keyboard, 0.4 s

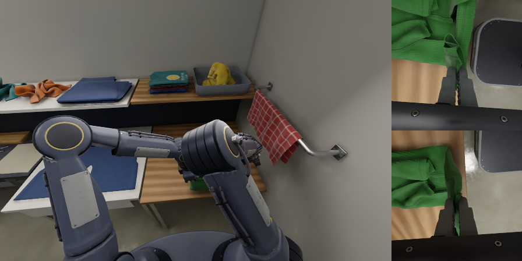R 136 622 340, -31 95 -2, 8 0 -100, 6. L -8 622 329, 21 98 2, 8 0 -100, 3. Base. Head -5 43. Camera 1553, 0 69 72, 100 0 0

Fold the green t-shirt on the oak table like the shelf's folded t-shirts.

R> r1 s2 L> r1 s2 x2 B 16 0 0.0
